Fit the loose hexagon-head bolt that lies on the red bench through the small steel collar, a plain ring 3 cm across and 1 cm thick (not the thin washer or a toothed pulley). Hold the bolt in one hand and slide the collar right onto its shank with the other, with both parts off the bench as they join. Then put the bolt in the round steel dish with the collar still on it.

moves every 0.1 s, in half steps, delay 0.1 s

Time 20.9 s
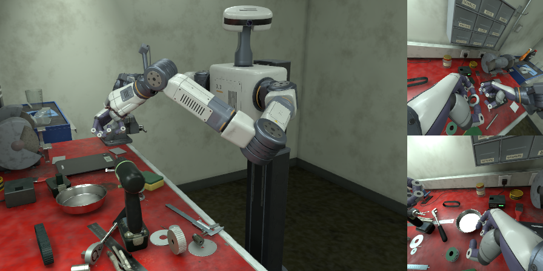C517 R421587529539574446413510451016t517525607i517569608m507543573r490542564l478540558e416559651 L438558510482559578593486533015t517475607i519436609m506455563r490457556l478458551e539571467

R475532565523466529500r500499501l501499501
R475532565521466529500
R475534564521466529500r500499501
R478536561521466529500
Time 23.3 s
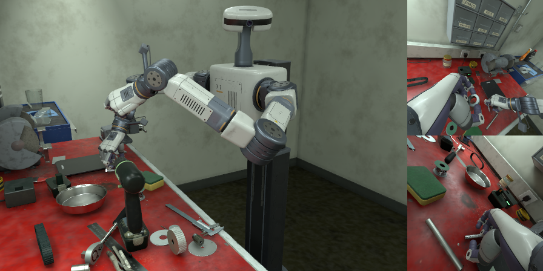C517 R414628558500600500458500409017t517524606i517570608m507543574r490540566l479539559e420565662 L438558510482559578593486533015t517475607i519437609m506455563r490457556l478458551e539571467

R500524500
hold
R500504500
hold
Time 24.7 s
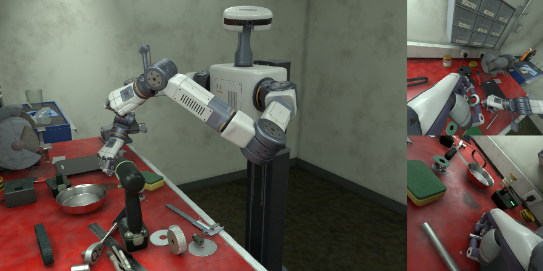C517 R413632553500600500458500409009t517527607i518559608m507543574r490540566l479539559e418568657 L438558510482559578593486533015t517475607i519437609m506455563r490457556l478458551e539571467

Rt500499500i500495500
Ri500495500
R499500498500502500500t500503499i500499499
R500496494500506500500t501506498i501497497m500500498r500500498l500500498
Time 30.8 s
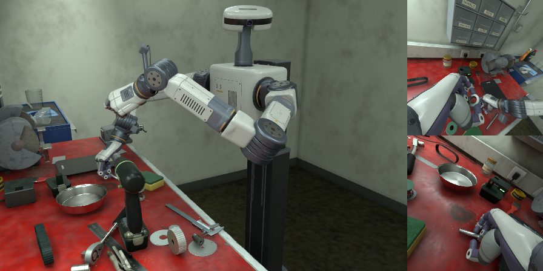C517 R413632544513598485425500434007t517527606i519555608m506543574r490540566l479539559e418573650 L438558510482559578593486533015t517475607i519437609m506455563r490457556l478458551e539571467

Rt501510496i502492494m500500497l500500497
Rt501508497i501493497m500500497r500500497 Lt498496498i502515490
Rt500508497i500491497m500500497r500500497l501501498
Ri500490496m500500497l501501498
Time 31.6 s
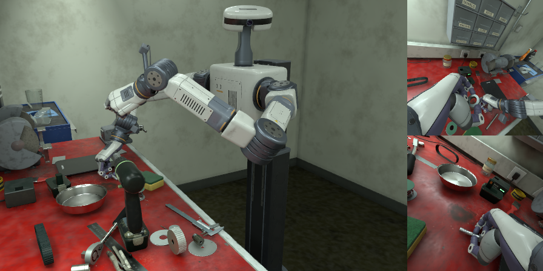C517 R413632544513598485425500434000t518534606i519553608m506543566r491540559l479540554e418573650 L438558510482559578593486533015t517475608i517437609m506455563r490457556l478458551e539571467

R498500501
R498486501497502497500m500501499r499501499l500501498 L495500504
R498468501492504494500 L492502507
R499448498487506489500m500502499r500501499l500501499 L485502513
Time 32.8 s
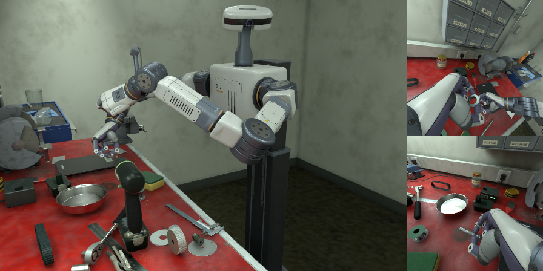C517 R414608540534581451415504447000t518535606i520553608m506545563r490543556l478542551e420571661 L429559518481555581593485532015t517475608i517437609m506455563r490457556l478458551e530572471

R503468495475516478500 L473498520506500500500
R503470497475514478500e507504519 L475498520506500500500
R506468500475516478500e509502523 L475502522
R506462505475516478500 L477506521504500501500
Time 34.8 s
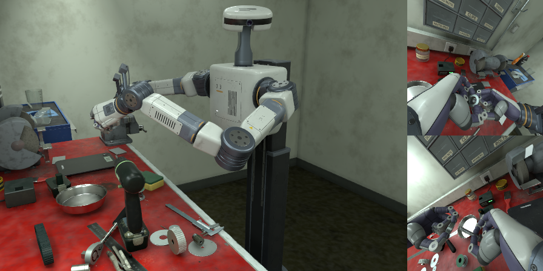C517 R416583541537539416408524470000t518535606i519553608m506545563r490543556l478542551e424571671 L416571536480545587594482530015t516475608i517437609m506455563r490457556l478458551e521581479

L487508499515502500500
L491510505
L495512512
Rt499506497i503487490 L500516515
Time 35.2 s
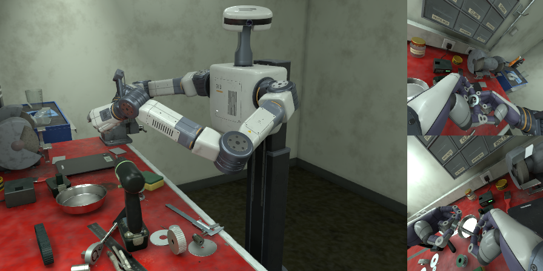C517 R416583541537539416408524470000t518535606i519553608m506545563r490543556l478542551e424571671 L414572537481539590594480528015t516475608i517437609m506455563r490457556l478458551e520584480

L500516515
L501518516
L499518517
L499516517
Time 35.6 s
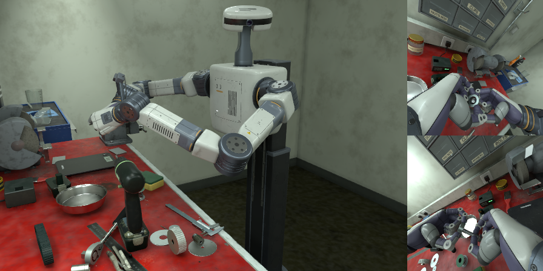C517 R416583541537539416408524470000t518534606i519553608m506545563r490543556l478542551e424571671 L414576540481539590594480528015t516475608i517437609m506455563r490457556l478458551e520586481

L500514515
L499512513
L501512510
L500508506
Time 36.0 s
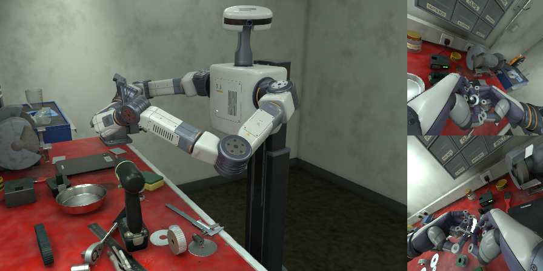C517 R416583541537539416408524470000t518534606i519553608m506545563r490543556l478542551e424571671 L414579543481539590594480528015t516475608i517437609m506455563r490457556l478458551e520587482

L499506504
hold
L501500502
hold
hold
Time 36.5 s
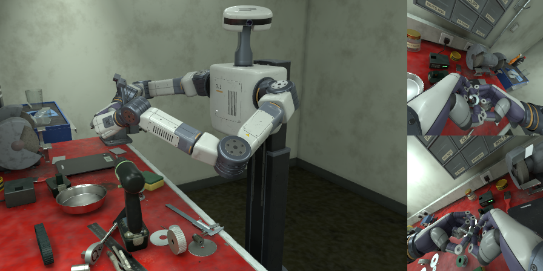C517 R416583541537539416408524470000t518534606i519553608m506545563r490543556l478542551e424571671 L414579543481539590594480528015t516475608i517437609m506455563r490457556l478458551e520588482

hold
Lt500497499i502508496
Lt499500500i500501500
Lt500502500i500498500
Lt499505501i499496500
Lt499509500i498488499m500501503r500501502l500501501
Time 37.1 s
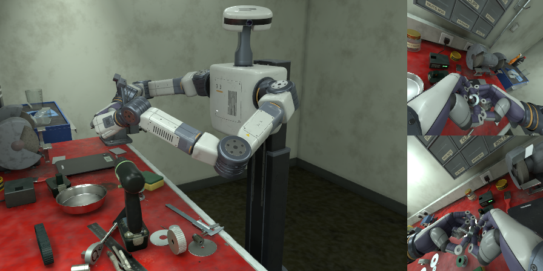C517 R416583541537539416408524470000t518534606i519553608m506545563r490543556l478542551e424571671 L414579543481539590594480528017t516477608i517434609m506455563r490457556l478458551e520588482

Lt499511501i499486498m500501506r500501504l501502505
Lt500507500i499491498l500501503
Lt501499498m500500506r500501506l501502505
L502498493i500501500m500500505r500501505l500500503
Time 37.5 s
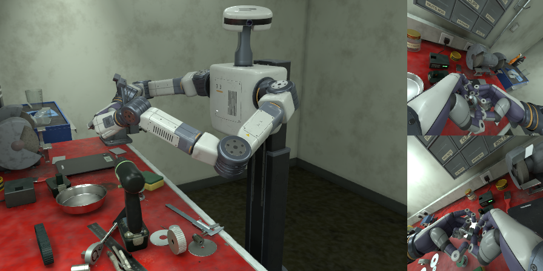C517 R416583541537539416408524470000t518534606i519553608m506545563r490543556l478542551e424571671 L414579543481539590594480528034t515487609i516422607m506456568r490459560l478459555e520588482

L507494479m500501505r500501505l500500502
Ri503487489 L514490461r500500502l500500502
L524484445r500500502
L538478437r500500501
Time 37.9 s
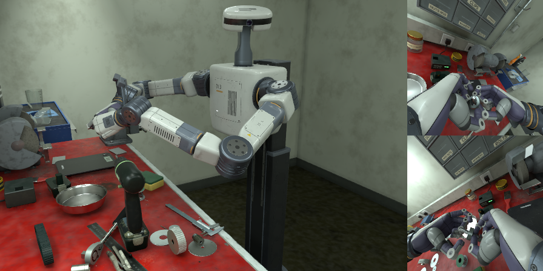C517 R416583541537539416408524470000t518534606i519553608m506545563r490543556l478542551e424571671 L416578538481539590594480528029t516483607i516423608m506457574r490460565l478460558e523587479

L555470438l501500501
R498498494502498501500 L569468451
R493500481507496504500 L580466468l501501501
R483502463512492507500 L587464485
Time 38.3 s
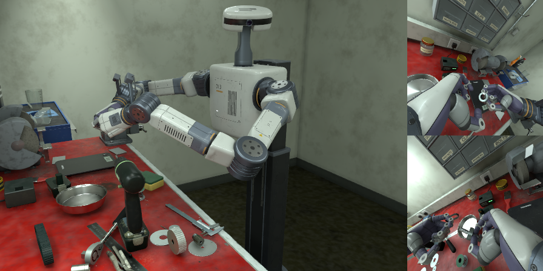C517 R416583541538540416408524470000t518534606i519553608m506545563r490543556l478542551e423571670 L427572528481539590594480528029t516483607i516423608m506457574r490460566l479460559e535585472

R477504442517486510500 L589464497
R472508425523482514500 L580470504
R472512410524480518500 L564476504
R473518400523480522500e474482381 L541486505
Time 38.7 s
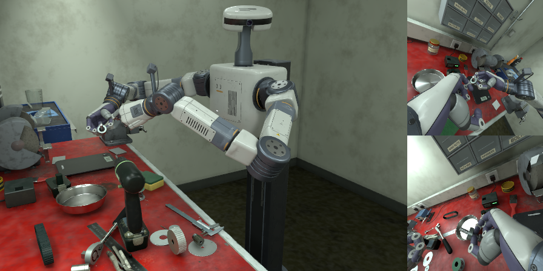C517 R411585529542553426409521463000t518534606i519553608m506545563r490543556l478542551e418569653 L444566527481539590594480529029t516483607i516423608m506457574r490460566l479461560e546584467

R476526396521482523500 L520492503
R478534396520482525500
R483544397520480527500
R486554402518480528500
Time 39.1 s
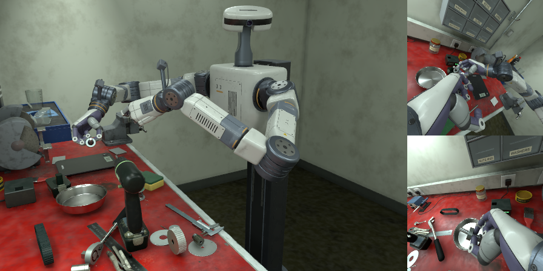C517 R407591509541569441412512453000t518534606i519553608m506545563r490543556l478542551e416567629 L448564528481539590594480528029t516483607i516423608m506457574r490460566l479461560e548583467

R490566409517480529500
R492570429512482526500t499505497i503487488
R495564454508484521500
R495544476504490513500
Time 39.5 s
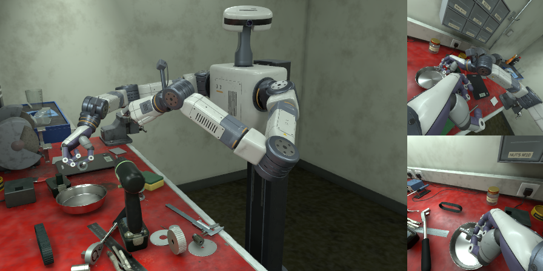C517 R405604493535582454419503442000t518534606i519553608m506545563r490543556l478542551e419569612 L448564528481539590594480528029t516483607i516423608m506457574r490460566l479461560e548583467

R498522492502496508500
hold
L500500500
hold
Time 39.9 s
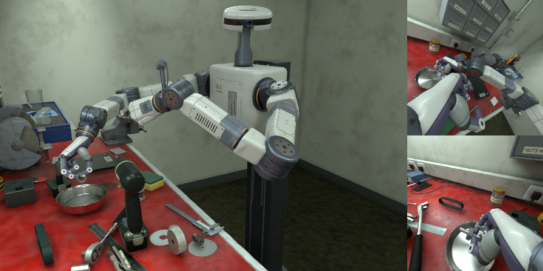C517 R405608491533584457420500439000t518534606i519553608m506545563r490543556l478542551e420570610 L448564528481539590594480528029t516483607i516423608m506457574r490460566l479461560e548583467

R500502500
R503512495507500504500
R505526490515500510500
R512542484524500518500
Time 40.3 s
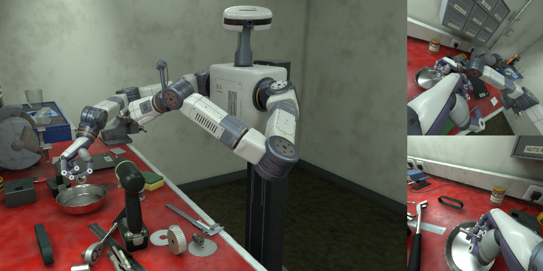C517 R405611491530587461420500439000t518534606i519553608m506545563r490543556l478542551e421570608 L448564528481539590594480528029t516483607i516423608m506457574r490460566l479461560e548583467

R513556482527500521500
R514554483526500519500
R507542490521500515500
R503532495513500509500
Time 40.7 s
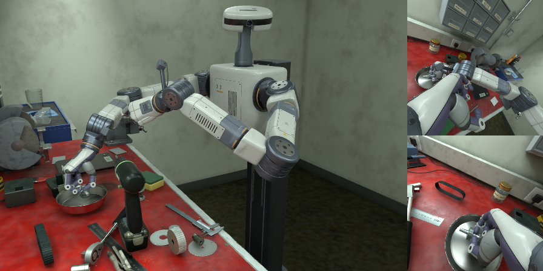C517 R407621488519595476420500440000t518534606i519553608m506545563r490543556l478542551e425569598 L448564528481539590594480528029t516483607i516423608m506457574r490460566l479461560e548583467

R499530498
R500526500
R502518499
R502510499
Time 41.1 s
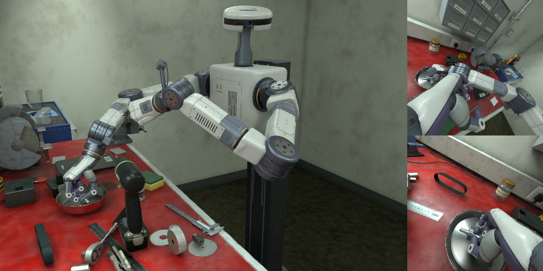C517 R407626488517596478420500439000t518534606i519553608m506545563r490543556l478542551e426571597 L448564528481539590594480528029t516483607i516423608m506457574r490460566l479461560e548583467

R501506502
hold
hold
hold
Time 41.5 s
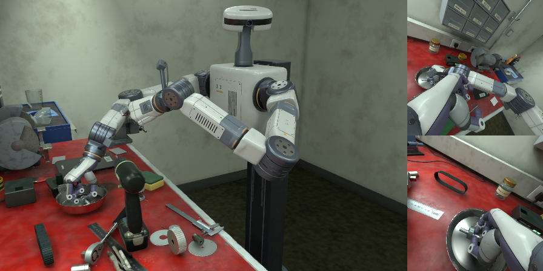C517 R407627488517596478420500439000t518534606i519553608m506545563r490543556l478542551e426571597 L448564528481539590594480528029t516483607i516423608m506457574r490460566l479461560e548583467

Rt499504500i502490492
Rt500501500i501496498
Rt500499500i500501500
Rt500497500i499504500
Rt500495500i499505500
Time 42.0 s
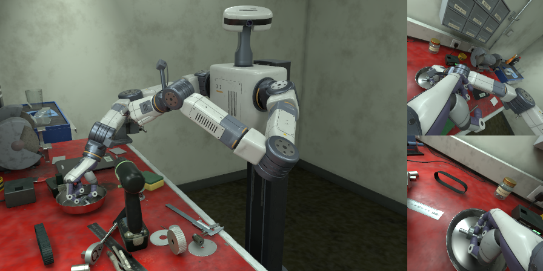C517 R407627488517596478420500439001t518533607i520553608m506545563r490543556l478542551e426571597 L448564528481539590594480528029t516483607i516423608m506457574r490460566l479461560e548583467

Rt499487500i498518499m500499505r500498504l500498504
Rt499491500i498515500m500498507r500499503l500499503
Rt499496500m500498507r500498507l501498506
Rt500501499m500500506r500499504
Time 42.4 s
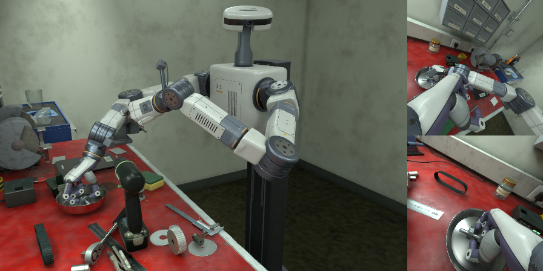C517 R407627488517596478420500439019t517522607i517569607m506544568r490542559l478540554e426571597 L448564528481539590594480528029t516483607i516423608m506457574r490460566l479461560e548583467

Rm500500505r500500504l500500503
R499498498r500500502l500500502
R500486500r500500502l500500502
R500470500
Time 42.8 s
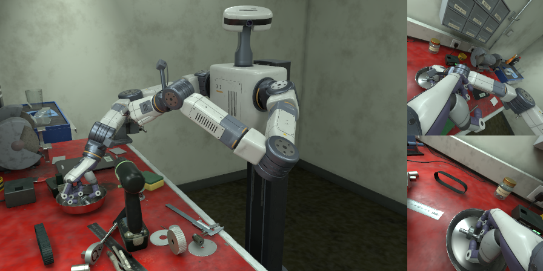C517 R407627488517596478420500439018t517524606i517571608m506543574r490541564l478539558e426571597 L448564528481539590594480528029t516483607i516423608m506457574r490460566l479461560e548583467

R500448500r500500502
R502432501498500499500t499495500i499506500r500499501
R504416505t498489505i498511505r500499501
R506410513495500497500t498489506
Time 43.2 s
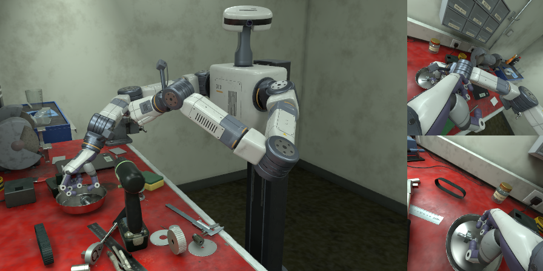C517 R407616488517596477420500440022t517521606i516574608m506543574r490540566l478539559e424565598 L448564528481539590594480528029t516483607i516423608m506457574r490460566l479461560e548583467

R513410523494500495500t499493504
R521418536491500492500
R528426548490500493500t500499500
R533438557490500493500
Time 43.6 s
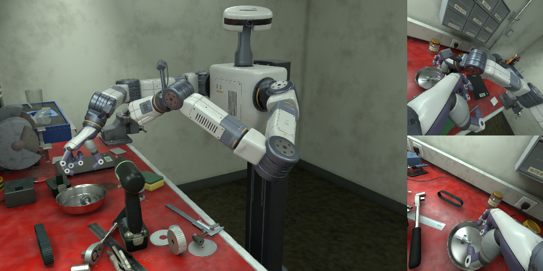C517 R410599493520594473420500440035t515512611i515581613m506543574r490540566l478539559e420558607 L448564528481539590594480528029t516483607i516423608m506457574r490460566l479461560e548583467

R532452553491498492500
R524468541494498493500
R514484521
hold
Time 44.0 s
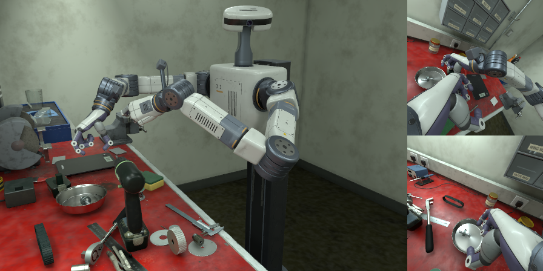C517 R416590503524591467421499439035t515512611i515581613m506543574r490540566l478539559e417556617 L448564528481539590594480528029t516483607i516423608m506457574r490460566l479461560e548583467

hold
R500502500
hold
hold
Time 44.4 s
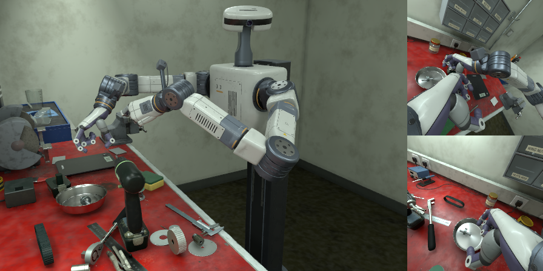C517 R416589503525591468421500439035t515512611i515581613m506543574r490540566l478539559e417556617 L448564528481539590594480528029t516483607i516423608m506457574r490460566l479461560e548583467

hold
hold
hold
hold
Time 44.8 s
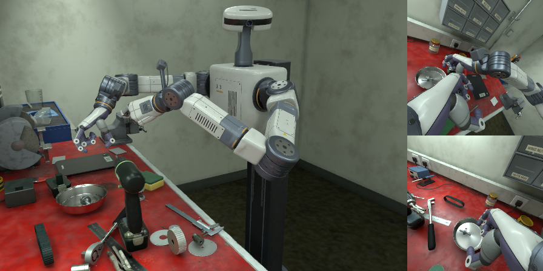C517 R416589503525591468421500439035t515512611i515581613m506543574r490540566l478539559e417556617 L448564528481539590594480528029t516483607i516423608m506457574r490460566l479461560e548583467

hold
hold
hold
hold
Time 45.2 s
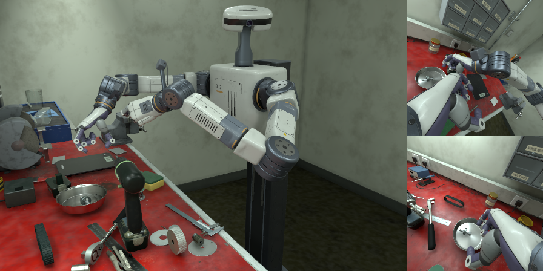C517 R416590503525591468421500439035t515512611i515581613m506543574r490540566l478539559e417556617 L448564528481539590594480528029t516483607i516423608m506457574r490460566l479461560e548583467

done
